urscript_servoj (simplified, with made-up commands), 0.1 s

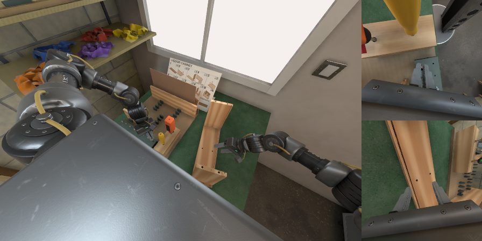R joints 63 19 -98 82 -44 7 -50, 461 -2 78, -17 60 -78, -23 75 62, 54. L joints 75 71 -122 120 -44 -9 19, 285 373 94, -10 -29 -95, -94 34 -1, 6. Torso joints 876. Base. Head 34 55. Camera 110 40 761, 47 32 -82, 56 -83 0
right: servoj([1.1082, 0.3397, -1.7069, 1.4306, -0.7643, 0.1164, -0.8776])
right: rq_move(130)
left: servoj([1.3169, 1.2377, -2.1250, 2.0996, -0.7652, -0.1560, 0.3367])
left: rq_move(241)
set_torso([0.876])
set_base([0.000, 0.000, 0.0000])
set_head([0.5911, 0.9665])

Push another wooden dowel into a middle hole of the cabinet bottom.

right: servoj([1.1082, 0.3409, -1.7066, 1.4348, -0.7642, 0.1132, -0.8760])
left: servoj([1.3967, 1.3511, -2.0747, 2.2076, -0.8268, -0.1297, 0.3964])
left: rq_move(255)
set_base([0.000, 0.000, 0.0002])
